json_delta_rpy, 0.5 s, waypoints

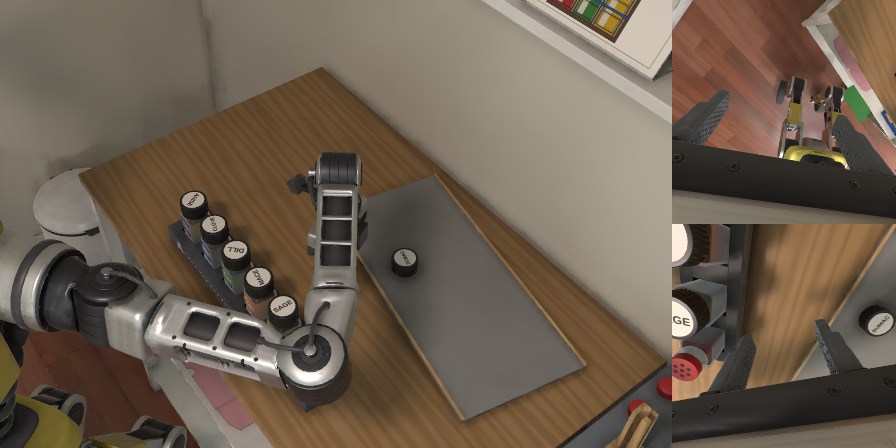R 312 -458 955, -1 1 -100, 99 -17 -1, 64. L 348 249 1169, 0 0 -100, 0 -100 0, 110. Base. Camera -479 -719 1973, 64 21 -74, 31 -95 0

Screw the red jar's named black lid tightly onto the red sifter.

{"right": {"position": {"x": 97.3, "y": -61.2, "z": -43.6}, "rotation": {"roll": -0.5, "pitch": -0.8, "yaw": 53.3}}, "left": {"position": {"x": 0.0, "y": 0.1, "z": -0.1}}}
